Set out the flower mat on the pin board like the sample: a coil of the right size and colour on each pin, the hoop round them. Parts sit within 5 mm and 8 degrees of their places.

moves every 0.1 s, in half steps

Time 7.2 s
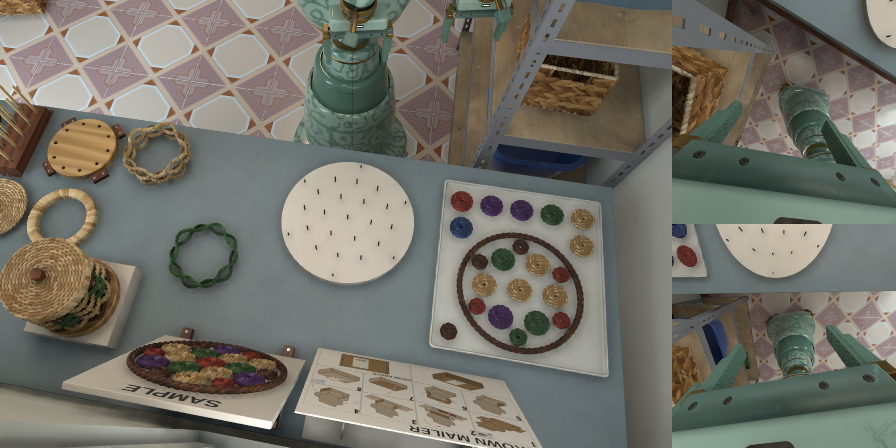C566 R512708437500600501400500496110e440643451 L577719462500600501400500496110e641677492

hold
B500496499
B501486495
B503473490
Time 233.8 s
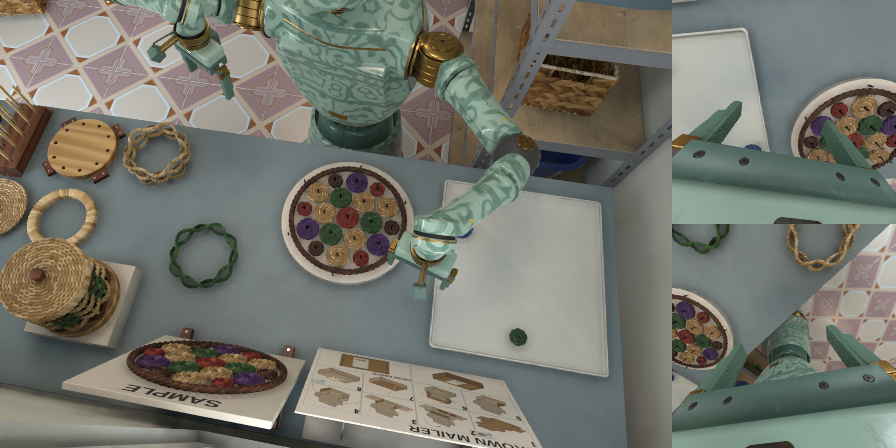C566 R430719432500600500424500565110e379689478 L543753330499600501412499547110e591716380

hold
hold
hold
hold
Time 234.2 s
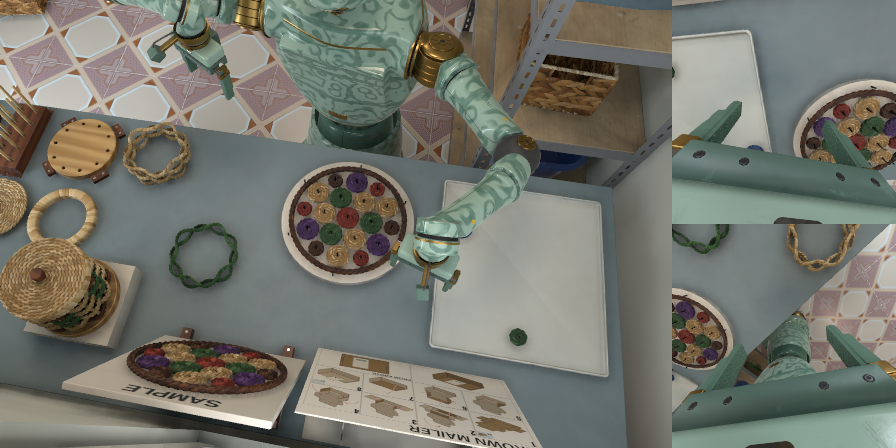C566 R430719432500600500424500565110e379689478 L544753330500600500412500547110e591716380

L500498500
hold
hold
hold
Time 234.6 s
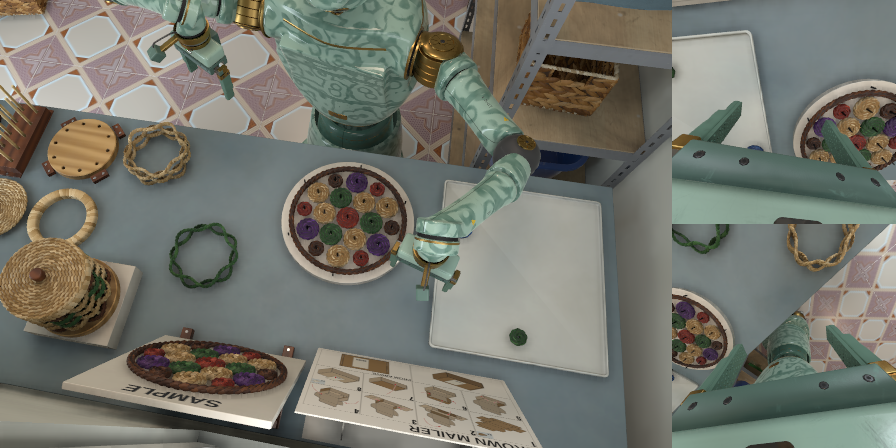C566 R430719432500600500424500565110e379689478 L544753329500600500412500547110e591716380

hold
hold
hold
hold
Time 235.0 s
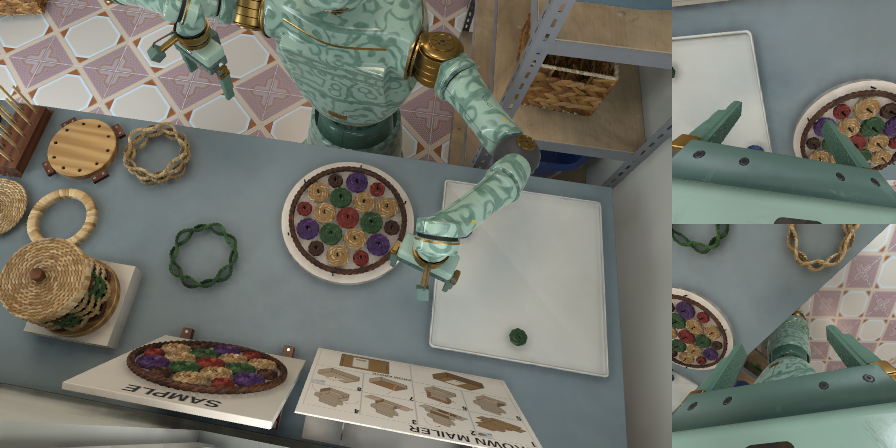C566 R430719432500600500424500565110e379689478 L544753329500600500412500547110e591716380

done
